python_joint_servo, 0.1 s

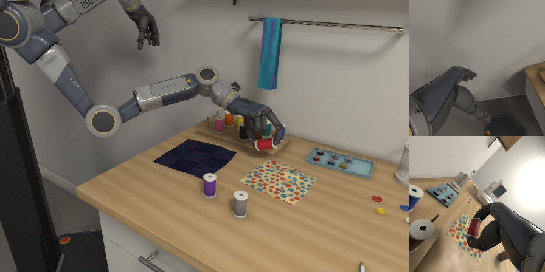R joints 6 39 -15 63 -43 -64 52, 686 -321 977, 25 -38 -89, 71 -55 44, 47, tips 16 15 124, 24 76 125, 6 76 126, -10 43 56, -22 42 51. L joints -90 83 61 109 -114 -91 40, 383 92 1171, 4 -6 -100, -46 -88 4, 96, tips 15 12 123, 21 -106 124, 4 -106 125, -13 -107 122, -28 -104 102. Torso joints 658. Camera 401 -1060 1364, 14 89 -43, 99 -15 0
right.servo_j([0.097, 0.688, -0.254, 1.106, -0.755, -1.120, 0.911])
right.gripper.move(0.047)
right.move_thumb(0.016, 0.015, 0.124)
right.move_index(0.024, 0.076, 0.125)
right.move_middle(0.006, 0.076, 0.126)
right.move_ring(-0.010, 0.043, 0.056)
right.move_little(-0.022, 0.042, 0.051)
left.servo_j([-1.566, 1.456, 1.066, 1.894, -1.994, -1.588, 0.696])
left.gripper.move(0.096)
left.move_thumb(0.015, 0.012, 0.123)
left.move_index(0.021, -0.106, 0.124)
left.move_middle(0.004, -0.106, 0.125)
left.move_ring(-0.013, -0.107, 0.122)
left.move_little(-0.028, -0.104, 0.102)
torso.move(0.658)

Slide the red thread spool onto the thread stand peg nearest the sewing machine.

right.servo_j([0.060, 0.688, -0.203, 1.137, -0.752, -1.250, 1.035])
right.gripper.move(0.032)
right.move_thumb(0.016, 0.030, 0.122)
right.move_index(0.023, 0.069, 0.124)
right.move_middle(0.006, 0.069, 0.123)
right.move_ring(-0.010, 0.042, 0.056)
right.move_little(-0.021, 0.042, 0.051)
